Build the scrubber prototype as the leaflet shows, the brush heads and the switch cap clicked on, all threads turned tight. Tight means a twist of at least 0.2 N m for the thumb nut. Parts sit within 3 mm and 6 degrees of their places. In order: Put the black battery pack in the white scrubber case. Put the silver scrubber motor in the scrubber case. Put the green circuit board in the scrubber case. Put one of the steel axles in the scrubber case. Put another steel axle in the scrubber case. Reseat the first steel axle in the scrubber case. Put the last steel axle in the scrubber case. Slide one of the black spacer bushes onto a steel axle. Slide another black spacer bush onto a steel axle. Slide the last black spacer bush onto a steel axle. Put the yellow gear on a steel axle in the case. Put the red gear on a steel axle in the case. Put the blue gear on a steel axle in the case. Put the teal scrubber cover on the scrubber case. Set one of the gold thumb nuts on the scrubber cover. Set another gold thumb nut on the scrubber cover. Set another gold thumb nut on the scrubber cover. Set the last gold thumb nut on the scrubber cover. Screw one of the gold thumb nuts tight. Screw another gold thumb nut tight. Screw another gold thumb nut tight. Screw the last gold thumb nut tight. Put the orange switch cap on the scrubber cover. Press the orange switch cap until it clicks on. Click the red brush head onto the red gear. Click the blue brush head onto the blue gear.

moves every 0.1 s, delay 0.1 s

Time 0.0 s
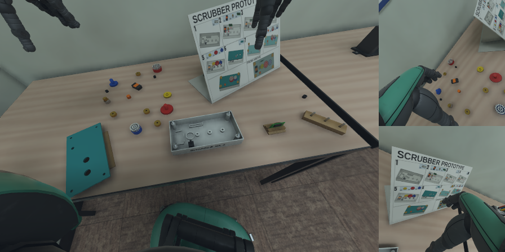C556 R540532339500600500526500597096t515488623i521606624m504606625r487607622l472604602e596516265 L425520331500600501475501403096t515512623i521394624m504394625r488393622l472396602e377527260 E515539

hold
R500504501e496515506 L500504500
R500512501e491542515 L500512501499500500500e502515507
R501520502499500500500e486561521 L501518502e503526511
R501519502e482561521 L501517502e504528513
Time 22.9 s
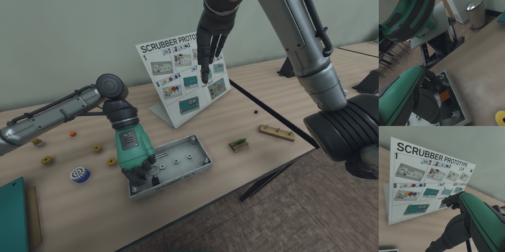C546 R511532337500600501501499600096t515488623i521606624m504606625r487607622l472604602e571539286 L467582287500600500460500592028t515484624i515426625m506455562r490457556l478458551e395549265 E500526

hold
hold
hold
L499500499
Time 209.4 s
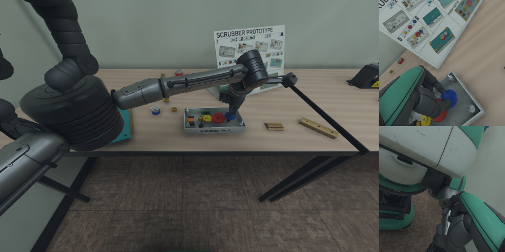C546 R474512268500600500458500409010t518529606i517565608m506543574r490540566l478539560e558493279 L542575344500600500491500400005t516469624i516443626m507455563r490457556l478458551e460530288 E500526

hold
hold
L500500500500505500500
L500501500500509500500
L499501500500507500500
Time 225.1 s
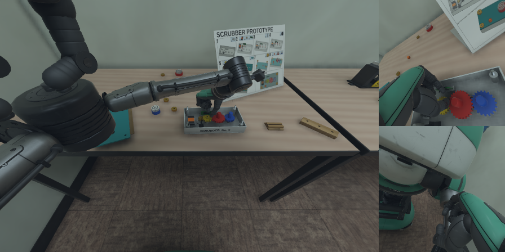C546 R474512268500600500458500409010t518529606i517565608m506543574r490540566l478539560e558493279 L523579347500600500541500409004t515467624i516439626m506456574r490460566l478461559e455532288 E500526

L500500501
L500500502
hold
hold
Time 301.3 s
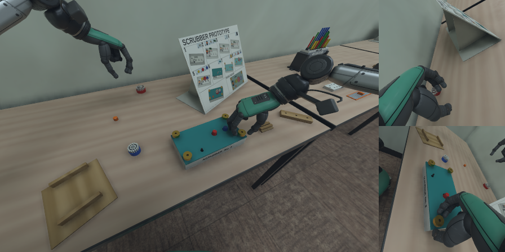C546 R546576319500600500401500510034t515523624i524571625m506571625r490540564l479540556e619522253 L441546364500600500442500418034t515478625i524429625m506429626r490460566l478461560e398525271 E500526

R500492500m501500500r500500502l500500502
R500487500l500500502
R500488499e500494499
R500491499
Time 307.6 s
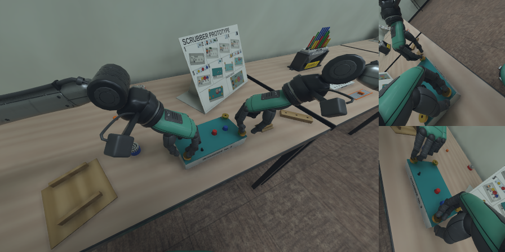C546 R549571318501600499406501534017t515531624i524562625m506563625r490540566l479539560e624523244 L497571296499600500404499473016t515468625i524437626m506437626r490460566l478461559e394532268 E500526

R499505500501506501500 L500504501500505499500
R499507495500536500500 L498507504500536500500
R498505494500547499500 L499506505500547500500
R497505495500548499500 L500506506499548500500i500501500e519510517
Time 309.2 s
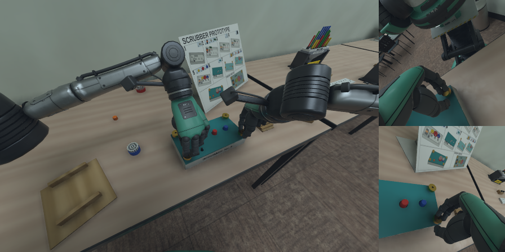C546 R545572315500600499510501600018t515531624i524565626m506562626r490540566l479539560e618520254 L499572300499600500449499586015t515469625i524438625m507438625r490460566l478461559e421536284 E500526

R506499501501449501500i500497499 L496499495500449499500e454496474
R505499503501452501500 L497500495500452499500e461494474
R505499504500453501500 L498501495500454499500e468493476
R504498505501453501500i500499500 L499499495500454500500e473490478
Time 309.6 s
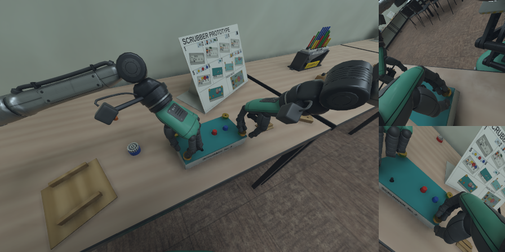C546 R547572316501600499440501580016t515531624i524563625m506562626r490540566l479539560e625524241 L497572298499600500404499530015t515469625i523438625m506438625r490460566l478461559e402535274 E500526

R503500504500453502500 L500500494499453500500e479489482
R503500505500453501500 L501500494499453500500
R502500505500456501500e487499527 L502501494500457500500
R500503501501486501500e495498509 L501503498500487499500
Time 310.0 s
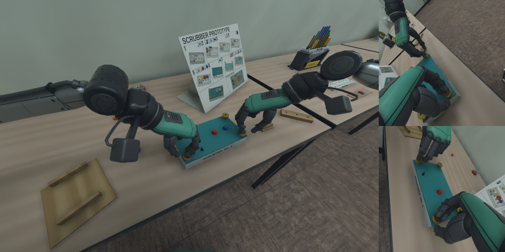C546 R549571318501600499403501526016t515531624i524562625m506562626r490540566l479539560e623525246 L497571296499600500407499464015t515469625i523438625m506438625r490460566l478461559e393530267 E500526

R499506497501523500500 L499506503500522499500
R498507494500543499500 L498506505500542500500
R497506494500547500500 L499505505500547500500
R497506495500547500500i500501500 L500505506499548500500
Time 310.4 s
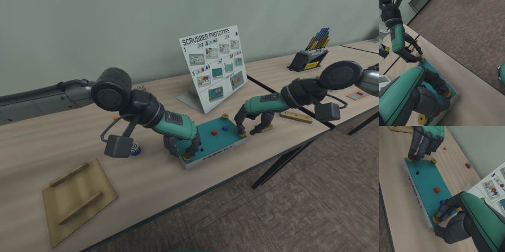C546 R548573318500600500416500554016t515531624i524561625m506562625r490540566l479539560e624525244 L497573297500600501400500493016t515469625i523437625m506438625r490460566l478461559e394532268 E500526

R496505496499547500500m500501500 L501505506499547500500i501500500
R496505497499547500500i500503501e496494508 L502505506500547500500e533507525
R495505497499548500500 L502505505500549501500e539503526
R494505498499552499500 L503504505500553501500e546499526
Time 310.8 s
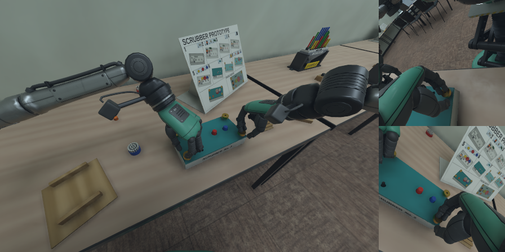C546 R547572316499600500467499595015t515531624i523560625m506562625r490540566l479539560e625524242 L498573299501600501418500557015t515469625i524438625m506438625r490460566l478461559e405536277 E500526

R493505500499556499500i501504501 L504504505500556501500e552495524
R493505502499559499500 L505504504500559501500m501499500e555493521
R494503502500549499500i501505502m501500501 L505503503500550501500e547499514
R499500501500508499500 L500500502500508501500e509504502
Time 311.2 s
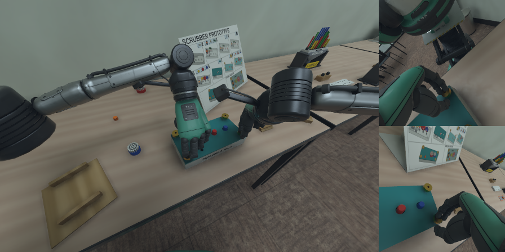C546 R544573316500600501545500589015t515531624i523560624m506563625r490540566l479539560e615517259 L500573300500600500484500599016t515469625i524438625m506438625r490460566l478461559e425534286 E500526

R503496499499466500500i501506502 L495496500500466500500i500501500
R506496498499445501500i501506502 L493496498500445500500m499500500e448503482
R506498498500442501500m499500500 L494497496500443500500e446500477
R506499500501446501500i499498499 L496498495500446500500e451498475
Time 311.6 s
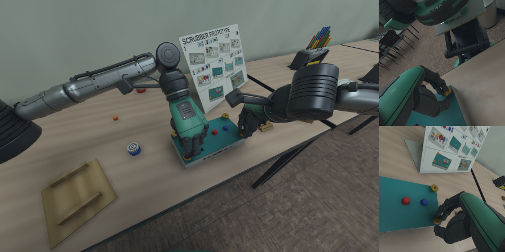C546 R545572315500600499501501600018t515531624i524566627m507563626r490540566l479539560e619519252 L498572300500600500442499581016t515469625i524438625m506437625r490460566l478461559e419536284 E500526

R506499502501450501500i499496499 L497499495500450500500e458496474
R505499503501452501500 L497500495499453500500e464494475
R504499504501453501500 L498499494500454499500e470491476
R504500504501454501500 L499501494500454499500e475490478
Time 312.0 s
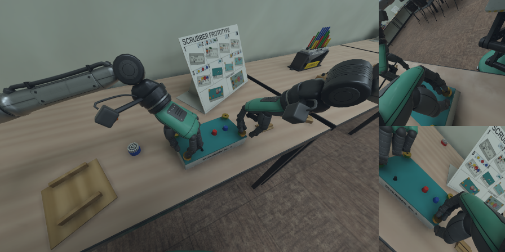C546 R547572316501600499435501576017t515531624i523562626m506562626r490540566l479539560e625523240 L497572298499600500403499523016t515469625i524438625m506437625r490460566l478461559e401534274 E500526

R503499505501453502500 L500499494500453500500
R502500505500452501500 L501500494499452500500
R501500505500459501500 L502500495500459500500
R500500503500476501500 L502500498500477499500
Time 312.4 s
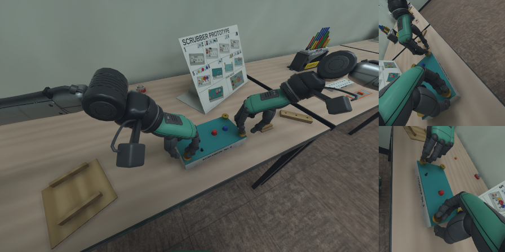C546 R549572318500600500402500519016t515531624i523562626m506562626r490540566l479539560e622524247 L497572296500600500409500458016t515469625i524438625m506437625r490460566l478461559e393529267 E500526

R500500500
L500500500500499500500
hold
hold
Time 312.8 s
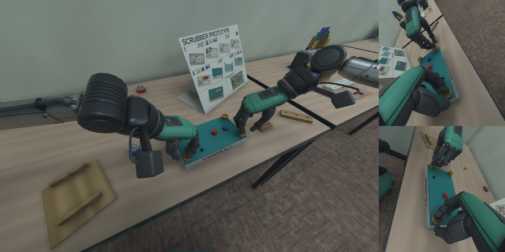C546 R549572319500600500400500506016t515531624i523562626m506562626r490540566l479539560e620525251 L498572295500600500416500447016t515469625i524438625m506437625r490460566l478461559e393529267 E500526

hold
hold
R500500500
hold
R500501500
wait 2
R500503497500519499500 L499503501500519500500
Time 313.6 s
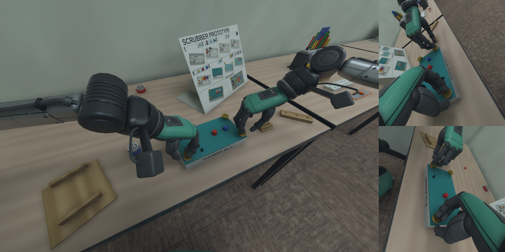C546 R549572319500600500400500506016t515531624i523562626m506562626r490540566l479539560e620525251 L498572295500600500415500447016t515469625i524438625m506437625r490460566l478461559e393529267 E500526

R499507495500539499500 L498506503500539500500
R498507494500547500500 L498506505500547499500
R497507494500547500500i500502500 L500505505499547500500e515510515
R497506495499547500500i501503500 L500505505499547500500e522509520
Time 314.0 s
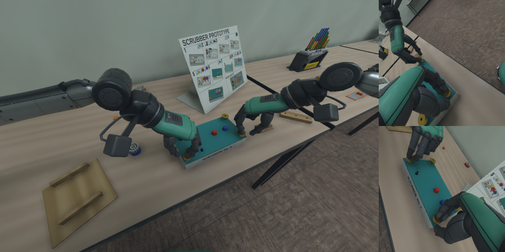C546 R548573318500600500416500555015t515531624i523560625m506563625r490540566l479539560e624525244 L497573298500600501400500495016t515469625i524438625m506437625r490460566l478461559e394532268 E500526

R496506496499547500500 L501505505500547500500e528509523
R496505496499547499500i501504501m501500501e496493509 L501504505500547500500e534508525
R495505497499549499500i501505501e490494523 L502504505500549501500e540506526
R494505498499554499500e481494538 L503504505500554501500e549503527
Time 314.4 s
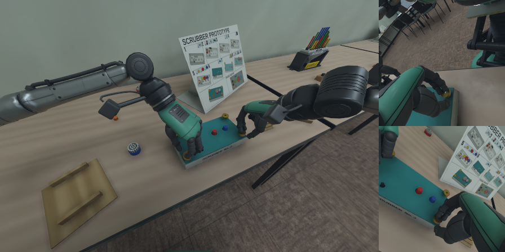C546 R546573316500600501469499595015t515531624i524560624m506562625r490540566l479539560e625524242 L498573299501600500419501559016t515469625i524438625m506437625r490460566l478461559e405535277 E500526

R493506500499558500500i501505502e471492551 L505504505501558501500i500499501e555499525
R493505502499560500500m500501501e460490557 L506504504501560501500e557494521
R494503502499543500500 L504503502500543501500e539486512
R499500500499499500500i501506502 L499499502500498501500e498487500
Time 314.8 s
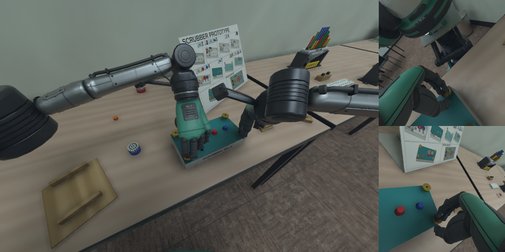C546 R544572316500600501548499588015t515531624i524560625m507562625r490540566l479539560e614520260 L500573300501600500487501599016t515469625i524438626m506437625r490460566l478461559e426534287 E500526

R504497498498460500500i501506502m500501501 L495496500501460501500e462497488
R506497497499443500500i501506501 L493496497501444501500
R506498499500442500500i500504501 L494497495500443501500
R506500500501446500500i499498499 L495500495500446500500i500501499
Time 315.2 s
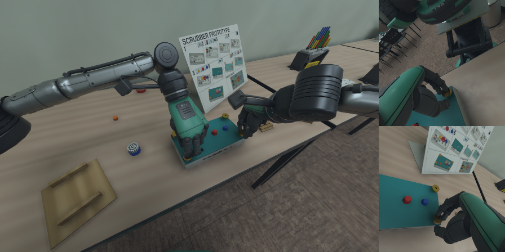C546 R545572315500600499497501600019t515531624i525566626m507563626r490540566l479539560e620522251 L498572300500600500439499579016t515469625i524437626m506437625r490460566l478461559e417532283 E500526

R506500502501450501500i499496499 L496500495500449500500e458494473
R506500503500451501500 L497500495500451500500e464490474
R505499504500452501500m500500499 L499500494500453500500e471488476
R504499505500453502500 L500500494500454500500e477487479
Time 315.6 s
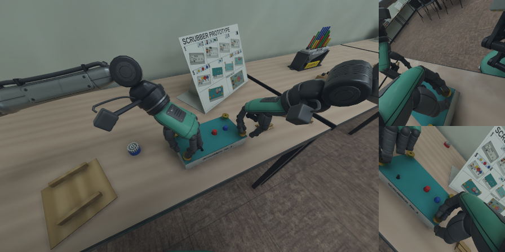C546 R548572316501600499431501573017t515531624i523563626m506563626r490540566l479539560e625525240 L497571298499600500402499518016t515469625i524438625m506437625r490460566l478461559e399530272 E500526

R503499506500454502500 L500499494500454500500
R502500505501454501500 L501500494500453500500
R500502503 L501502497500473499500
R499505499500509500500 L500505501500509499500
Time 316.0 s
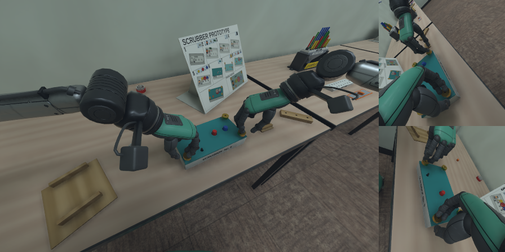C546 R549572318500600500401500517017t515531624i523563626m506563625r490540566l479539560e622526248 L497572295499600500410500456016t515469625i524438625m506437625r490460566l478461559e393525266 E500526

R499507496500536500500e511497477 L499507504499536500500
R498506494500545500500 L499505505500545500500
R498506495500547500500 L500505506499547500500e518522518
R497506496499547499500m500499501 L500505506499547500500m501500501e525520522
